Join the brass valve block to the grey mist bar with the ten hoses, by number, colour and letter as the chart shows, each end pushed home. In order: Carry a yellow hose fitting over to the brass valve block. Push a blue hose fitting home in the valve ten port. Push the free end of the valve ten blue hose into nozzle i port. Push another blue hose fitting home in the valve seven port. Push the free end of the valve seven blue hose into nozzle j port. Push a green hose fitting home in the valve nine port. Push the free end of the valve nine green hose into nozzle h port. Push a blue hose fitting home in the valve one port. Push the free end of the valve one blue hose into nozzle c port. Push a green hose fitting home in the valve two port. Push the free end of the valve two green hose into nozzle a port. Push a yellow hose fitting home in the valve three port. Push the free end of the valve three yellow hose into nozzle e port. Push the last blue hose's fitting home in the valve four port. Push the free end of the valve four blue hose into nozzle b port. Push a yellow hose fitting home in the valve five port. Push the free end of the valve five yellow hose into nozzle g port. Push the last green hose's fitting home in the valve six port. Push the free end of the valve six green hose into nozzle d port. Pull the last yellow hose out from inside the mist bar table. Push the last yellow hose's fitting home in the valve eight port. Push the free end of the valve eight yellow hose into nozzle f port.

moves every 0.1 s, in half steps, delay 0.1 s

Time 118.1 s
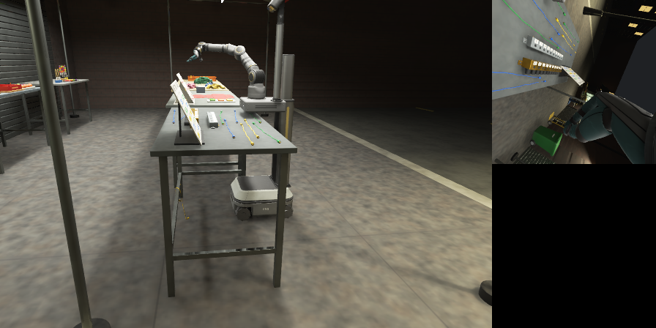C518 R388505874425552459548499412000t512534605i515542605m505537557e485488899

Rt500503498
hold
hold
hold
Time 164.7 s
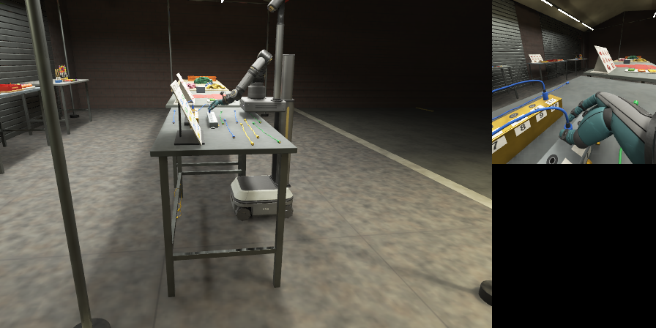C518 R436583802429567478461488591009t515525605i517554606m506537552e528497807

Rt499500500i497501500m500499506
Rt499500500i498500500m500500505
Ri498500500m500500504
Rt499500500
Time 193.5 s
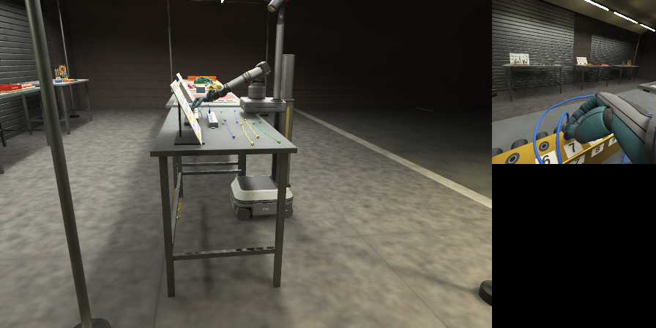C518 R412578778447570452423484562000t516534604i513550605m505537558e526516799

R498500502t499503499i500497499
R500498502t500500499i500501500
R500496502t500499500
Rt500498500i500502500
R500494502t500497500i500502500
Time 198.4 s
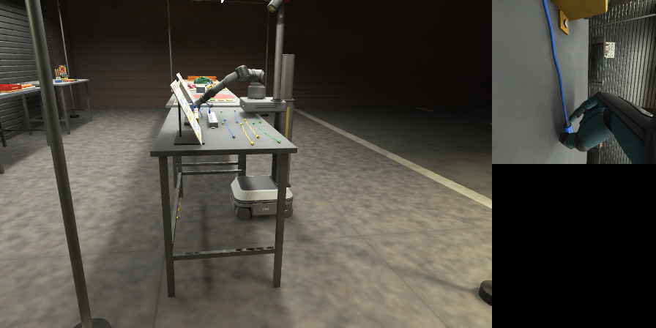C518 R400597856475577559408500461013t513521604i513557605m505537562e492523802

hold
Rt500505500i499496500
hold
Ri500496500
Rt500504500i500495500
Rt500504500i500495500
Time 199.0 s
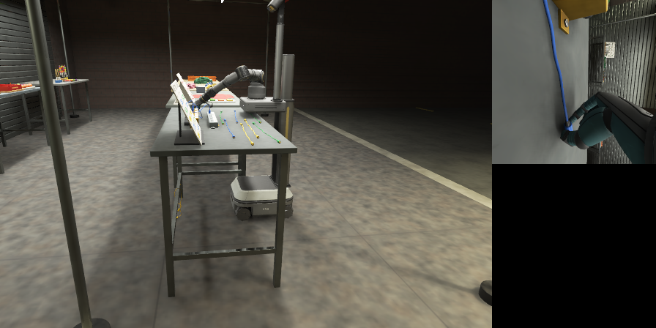C518 R400597856475577559408500461007t512525604i513554605m506537562e492523802

Rt500504500i500495500
Rt500501500i500498500
Rt501506498i501492497m500500499
Rt501512496i502487495m500500497
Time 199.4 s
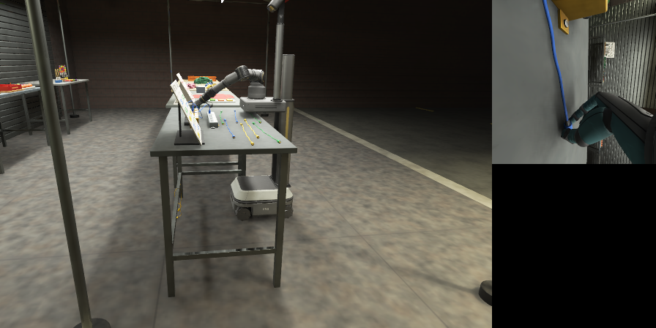C518 R400597856475577559408500461004t512527605i513551606m506537562e492523803

Rt502516494i503484493
Rt502511496i502490496m500500497
Rt501506498i501495498m500500497
hold
Rm500500497
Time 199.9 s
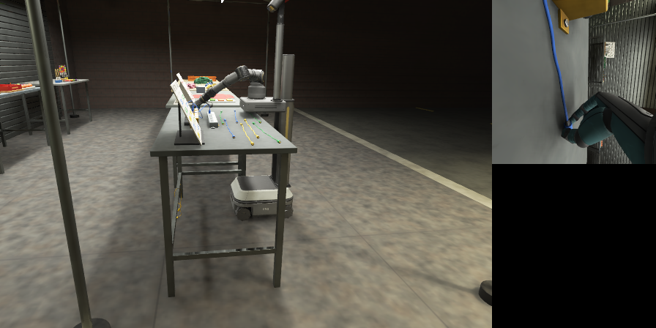C518 R400597856475577559408500461003t513528604i513550605m506537557e492523803

hold
R500496500
R500488500m500501498
R500476502
R500466502
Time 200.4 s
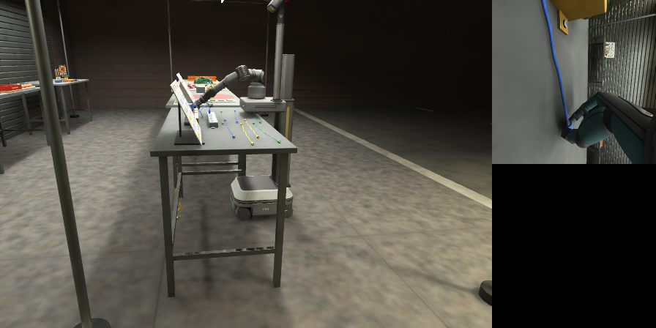C518 R400597856475577559408500461003t513528604i513550605m506537554e492523803

R500458502
R498462502
R500474502
hold
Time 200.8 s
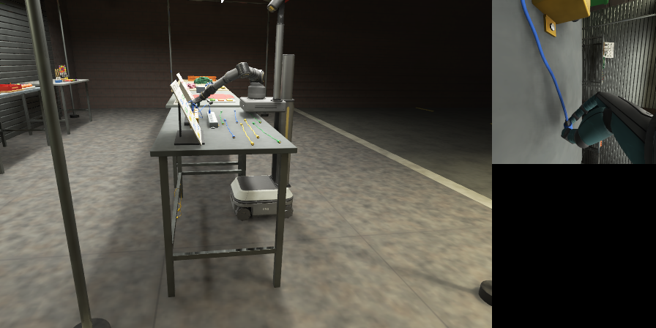C518 R400591856475577559408500461003t513528604i513550605m506538554e493518803

hold
hold
hold
R498492502
R498482502
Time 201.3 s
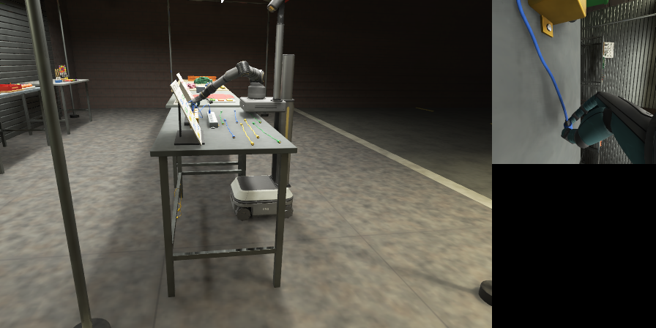C518 R400590856475577559408500461003t513528604i513550605m506538554e493516803

R498456502
R500430502e508418526
R500404502
R500386502
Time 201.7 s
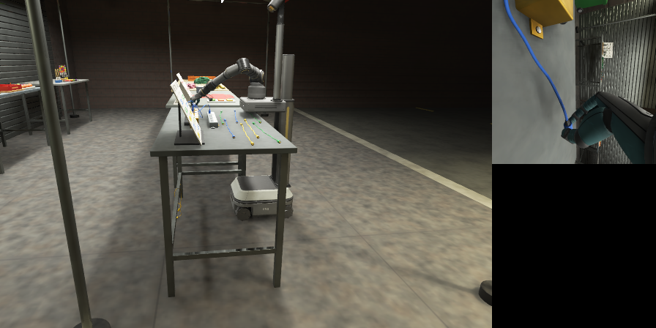C518 R399585856475577559408500461003t513528604i513550605m506538554e493511805

R500376502
R500378502500500498500
R499388504
R497404504
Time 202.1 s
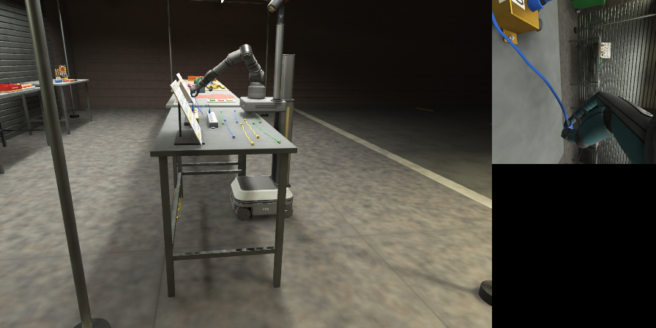C518 R400568856476577559408500461003t513528604i513550605m506538554e497490816

R495428503500498502500
R496454501
hold
hold
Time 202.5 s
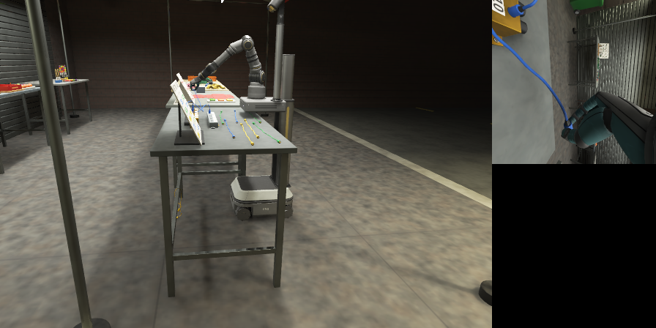C518 R399555856475577558408500461003t513528604i513550605m506538554e499473838

hold
hold
hold
B499503500
B496510500
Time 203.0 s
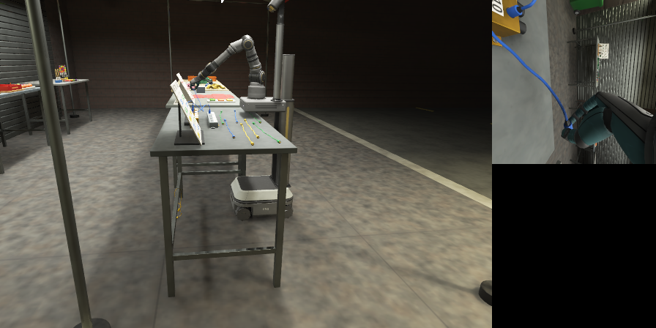C518 R399555856475577558408500460003t513528604i513550605m506538554e499472839

B491519500
B486529500
B481539500
B477548500
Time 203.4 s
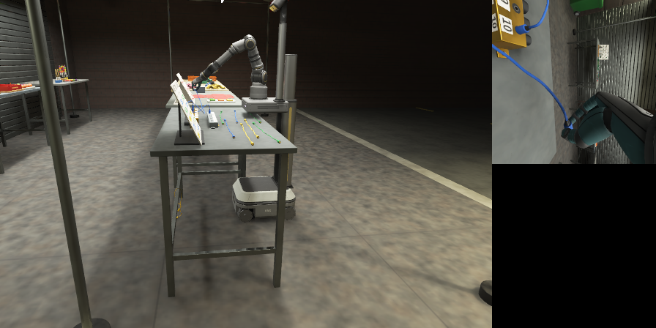C518 R403555850475577558408500460003t513528604i513550605m506538554e503472833

B474554500
B472559500
B470563500
B469566500
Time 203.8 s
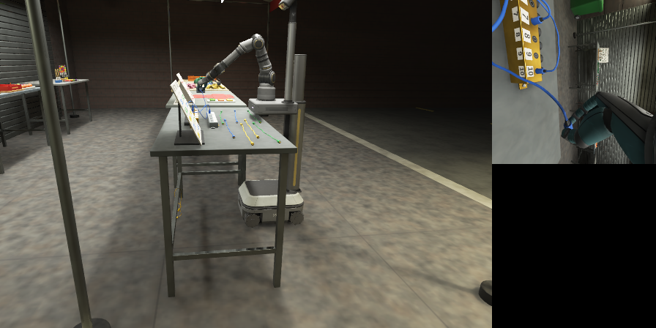C518 R419555828475577558408500461003t513528604i513550605m506538554e516472814

B469566500
B470565500
B471562500
B473557500
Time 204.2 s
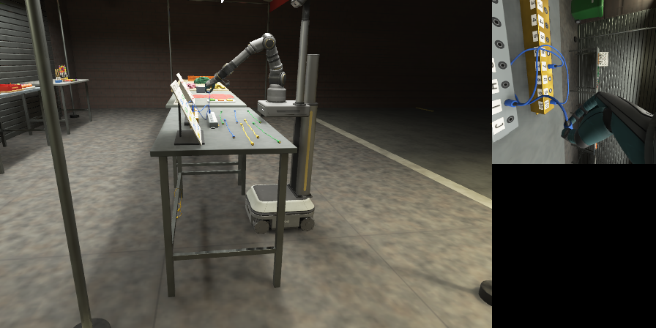C518 R435555804475577558408500461003t513528604i513550605m506538554e533472790

B476551500
B479543501
B483535501
B488525500
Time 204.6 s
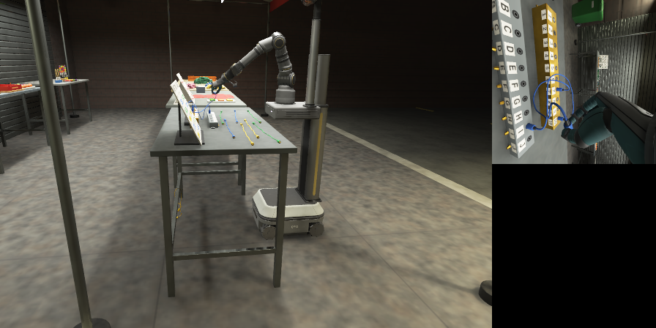C518 R448555786475577558408500460003t513528604i513550605m506538554e546472771

B493515499
hold
hold
hold
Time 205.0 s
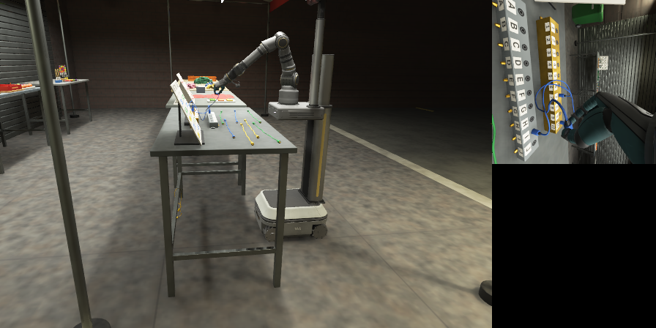C518 R451555781475577558408500461003t513528604i513550605m506538554e550472764

hold
hold
hold
hold
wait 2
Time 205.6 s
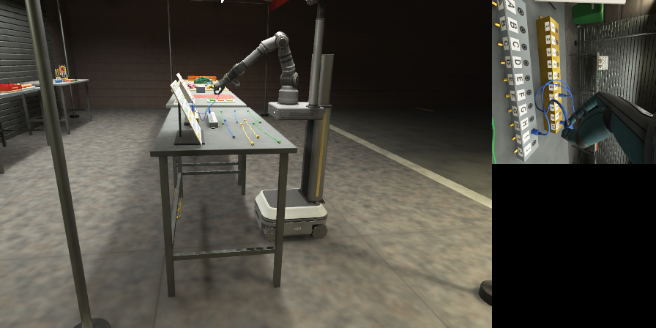C518 R451555781475577558408500461003t513528604i513550605m506538554e550472764

R497492506t502508498i501493498
R491482517498500500500m500500499
R477474543490504502500t501509497
R466474568479510507500i501492498
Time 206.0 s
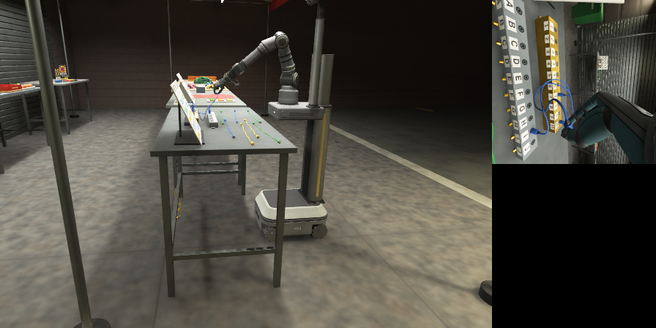C518 R450554782475578558408500461003t514529604i513551605m506538553e550472766

R460480575464518513500
R465488570453522517500t500507498
R471496560445526518500
R476502553440528519500
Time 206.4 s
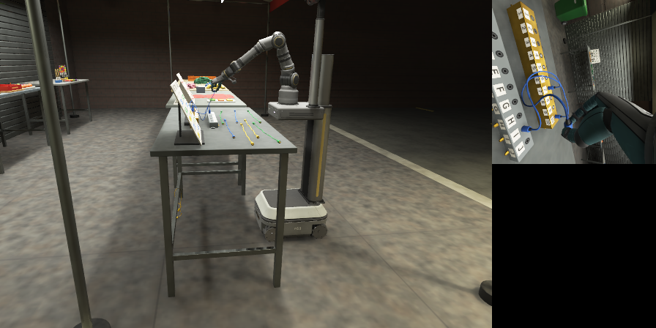C518 R446551791475584548406491468003t513529604i513551606m506538553e547471771

R478506551438528519500e469514501
R478508549438528521500e463520488
R479510547438530521500e458526482
R479514545438530519500e453532479
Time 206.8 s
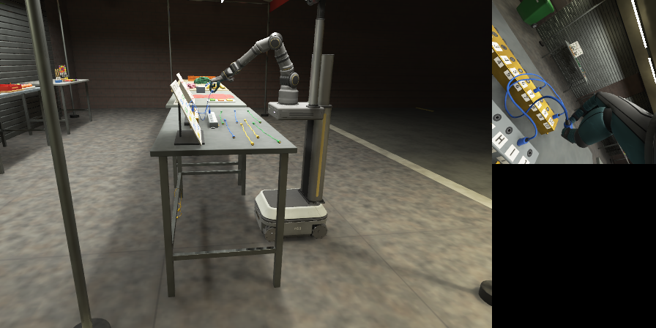C518 R441552799471594520404473491003t513529604i513551605m506538553e543473772

R481516546441534515500e451536478
R481520544442536511500e448538480
R482524542442538509500e448540482
R484528540442538507500e448544484
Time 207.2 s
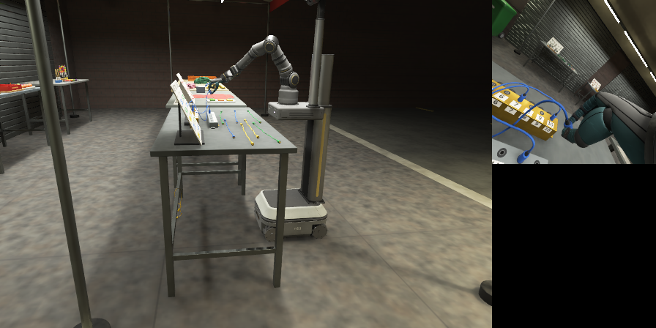C518 R438555805465594496407467518003t513529604i513551605m506538553e536478769

R484534536442538507500e450548484
R487536532443540505500e452550485
R490540527443540505500e454552483
R492544523441540505500t501509497i502490496e458554482
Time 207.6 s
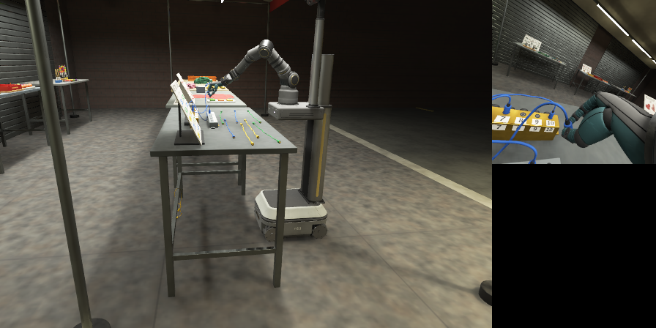C518 R436560809459588475415474545003t513529604i513551605m506538553e528485767

R495546517442540507500t500507498i501491497e460556482
R498550516442540507500t500509498i501491497e462558482
R498558514442540507500t500508498i501492498e462564482
R498566514445538506500t501508498e462570484
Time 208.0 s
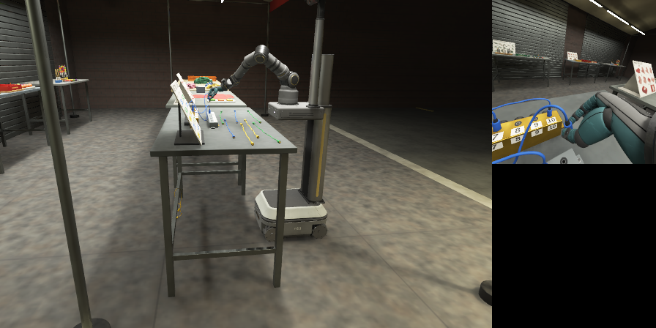C518 R435567812450576459428489568003t512528604i513550605m506538553e521493764

R498572512457530506500e464576482
R499570508e468576481
R499558504488510502500e478562483
R500542502e485544490
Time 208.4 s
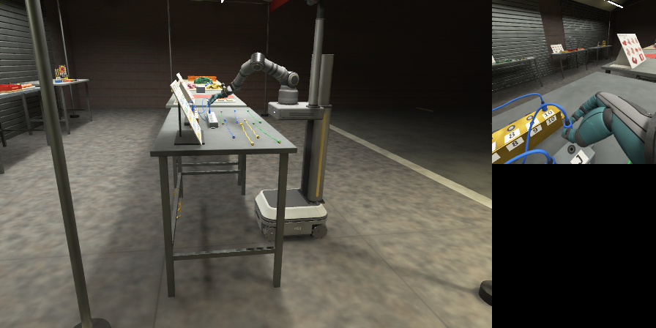C518 R434576813442566452438503579003t512529604i513550606m506538553e516504762

Re493524495
hold
R500504500
hold
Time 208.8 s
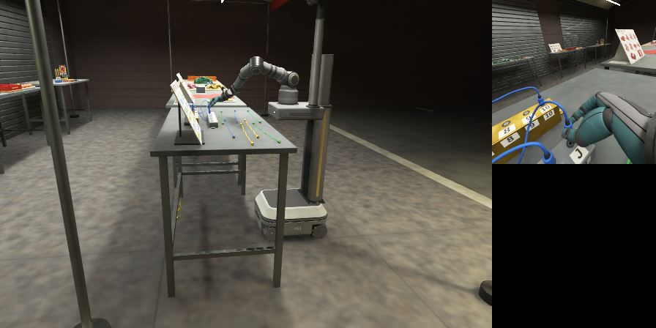C518 R434581813441564452440505580003t512529604i513550606m506538553e514509760

hold
hold
R502504498
R504506499502500502500
R505510497501498504500
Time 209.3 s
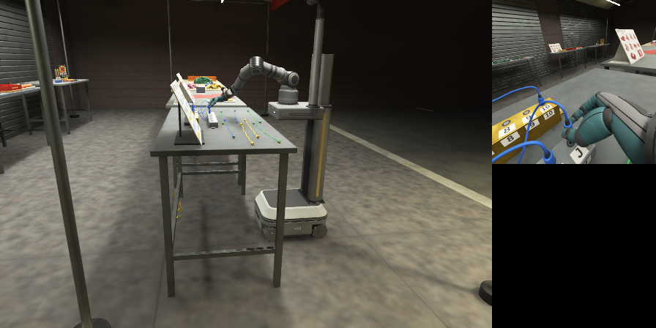C518 R434581813441564452440505580003t512529604i513550606m506538553e514509760

R505510497
R502510498
R502512500
R500512500
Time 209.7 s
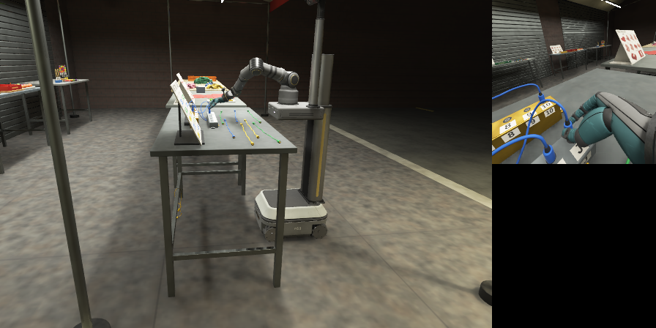C518 R435583812440564452439503579003t512529604i513550606m506538553e514511759

R500512500
hold
hold
Rt502509497i502490496
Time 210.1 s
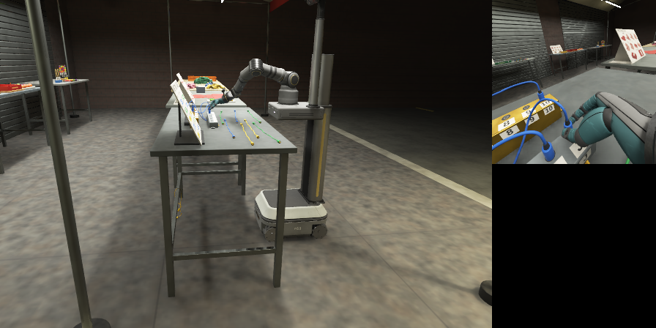C518 R435584812440564452439503579003t512529604i513550606m506538553e513512759

R500502500t502508497i502491497
Rt502510496i502490496
Rt501508497i500492497
Rt501508498
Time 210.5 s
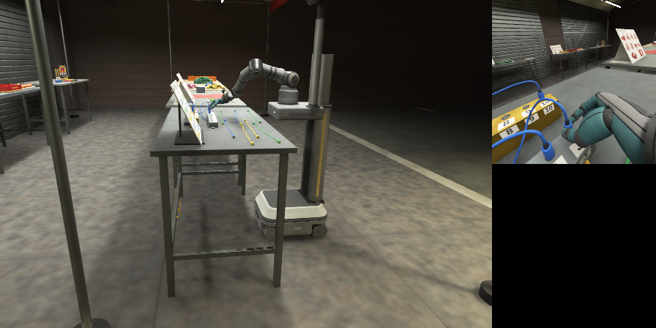C518 R435585812440564452439503579003t513529604i514550605m506538553e513513759

R500504502
R500508502t502510497i502490497
R500512502t502512496i502488496
R500514500t501514495i502486495
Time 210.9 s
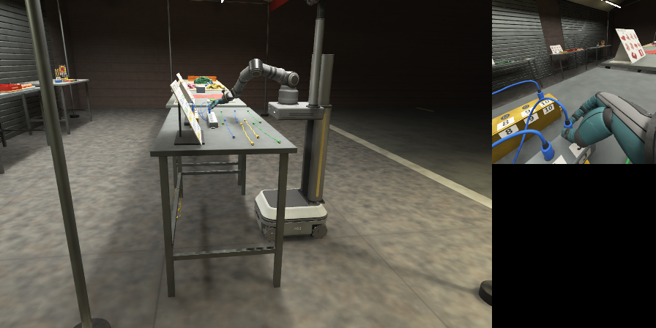C518 R435585812440564452439503579003t514529604i513550605m506538553e513513759

R498514500t501515494i503484494
Rt500517494i503482493
Rt500518493i503481492
hold
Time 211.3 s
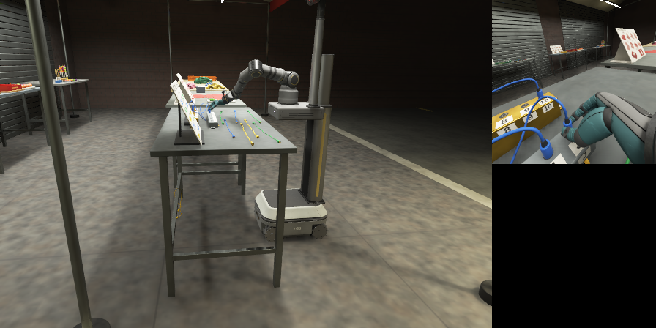C518 R435586812440563452439503579002t515529604i513550605m506538553e513514760

hold
R500502500t500509497i500490497
R500498502502500500500t499500500i499499500
R500496502t500499500i499501500
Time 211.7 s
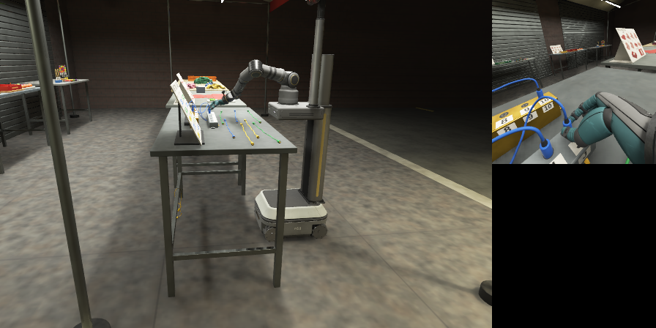C518 R435586812440563451439503579002t515529604i515550605m506538553e513514760

R500494500506500501500t500498500i499501500
R500490498514502502500t500498500i499502500
R501484496524502504500
R501480494530502504500i499501499
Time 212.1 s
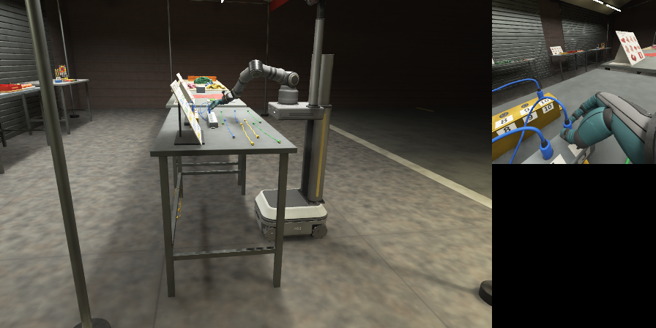C518 R435585812439565454439499580006t515526604i513553606m506538553e513514758

R501480494532502503500m500500502e528552435
R499484496524500504500e525558441
R499490496516500502500i500501500e519552456
Rt499499500m500500502
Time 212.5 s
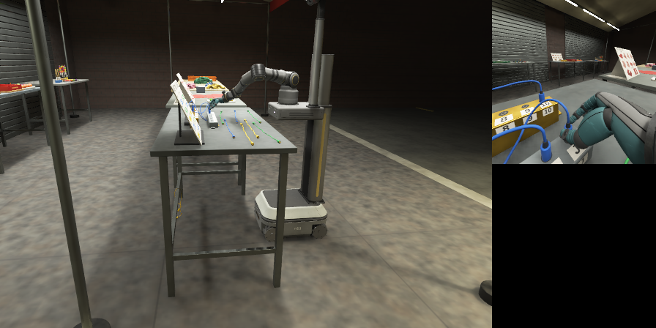C518 R435583812438570464440487579007t515526604i513553605m506538554e517519750

Rt499498500m500498504
Rm500498504
R500498502t499499500m500500502
Rt499502500i500499500m499501505
R497498504t499504500i500496500
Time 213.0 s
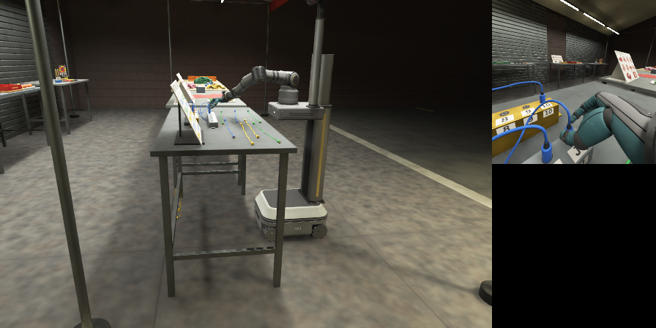C518 R435583812437570466440484578008t514524604i513554605m506536558e518523748

R497498508e494486511
Rt499504500i500496500m500500501
Rt500503500i501496500
Rt500499500i500499500
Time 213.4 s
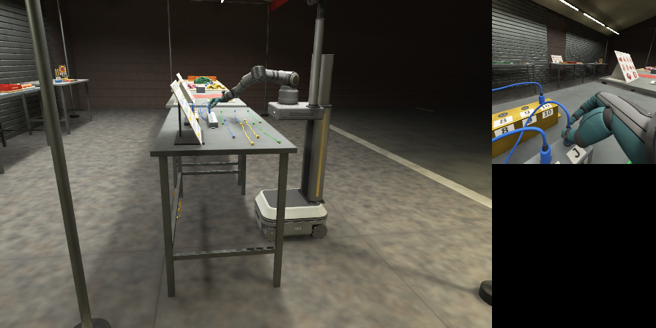C518 R434582812437570466440484579003t513528604i513551605m505537562e517522749

Rt500502499i500498499m500500499
R500502500m500500497e501516496
R500504500t500504499i500497499e504534488
R500508500m500500497e504534488
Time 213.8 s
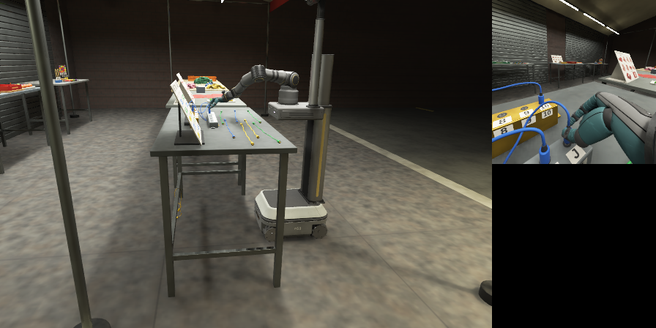C518 R434582813437570466440484579001t513529604i513548605m505537561e517521749

R500510500500500498500e503530490
R500510500m500500498e503520492
hold
hold
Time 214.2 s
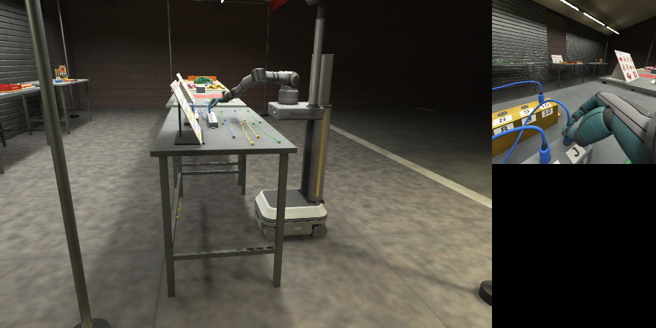C518 R435583812438570466440485578000t514531604i513548605m505537558e518526747

hold
hold
R498506500t498503499i500496499
R500508498t498504499i501495499
R500510498
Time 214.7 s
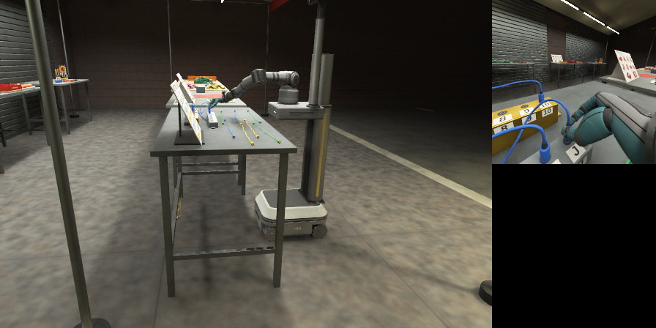C518 R435583812438571466440485578000t515531603i513548605m505537558e518526747

R500512498498500498500t498505499i501494498
Rt498506498i501493497m500500499
Rt498507498i501492497
Rt498508498i501491497m500500498
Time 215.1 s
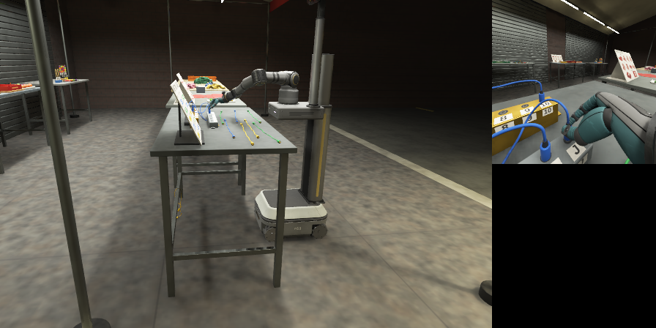C518 R435583812438570466440485579000t516532604i514548605m505537557e518526747

R498510500t498509497i501490496
Ri502489496m500500498
Rt498510496i502487495
Rt498511496i502487495m500500498
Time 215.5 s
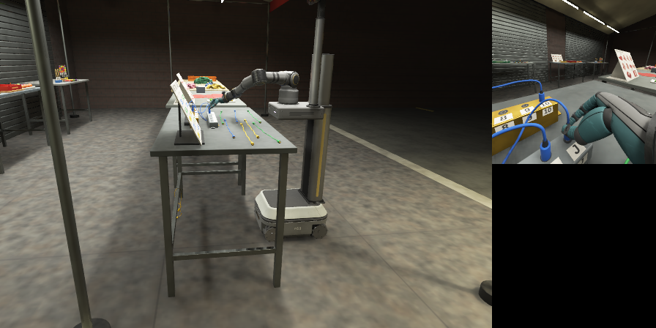C518 R435583812438570466440485579000t516532604i514548605m505537555e518526747

Rt498512495i502486494
Rt499509497i502489496
R498508502t500503499i501496499m500500501e497492506
Rt500499500i500501500e497488506
Rt499498500i499501500
